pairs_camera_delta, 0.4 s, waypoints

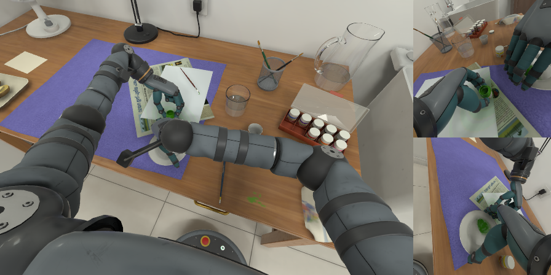R -115 28 547, 0 52 85, -48 -74 46, 96, tips 15 -16 121, 21 112 120, 4 112 122, -12 108 121, -28 105 102. L -125 -82 645, 3 78 62, -100 8 -4, 22, tips 15 -28 124, 24 -66 126, 6 -63 126, -10 -42 59, -22 -40 53. Camera 1282, 0 -52 -85

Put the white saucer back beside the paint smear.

R: position x=+0 y=+0 z=+0 thumb thumb_x=-1 thumb_y=+8 thumb_z=+2 index index_x=+0 index_y=-8 index_z=+3 middle middle_x=+0 middle_y=-5 middle_z=+1 ring ring_x=+1 ring_y=-3 ring_z=+1 little little_x=+0 little_y=+0 little_z=+0 | L: position x=+0 y=+0 z=+0 grip=-15 thumb thumb_x=+1 thumb_y=-8 thumb_z=-2 index index_x=-1 index_y=+5 index_z=-1 middle middle_x=+0 middle_y=+3 middle_z=-1 ring ring_x=+0 ring_y=+0 ring_z=+0 little little_x=+0 little_y=+0 little_z=+0
